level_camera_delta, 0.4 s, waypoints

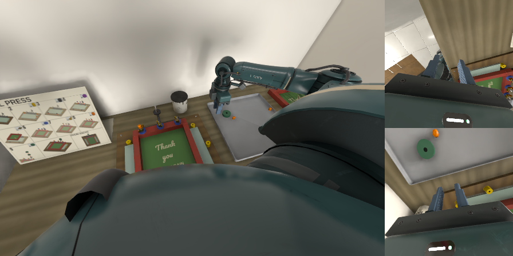R 121 448 455, 1 100 1, 23 1 -97, 28. L -449 329 -7, 0 100 -1, 24 1 97, 45. Base. Head -31 53. Camera 1366, 0 80 60, 100 0 0

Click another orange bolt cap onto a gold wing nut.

R594533526500547500500 L500500500 B500500500
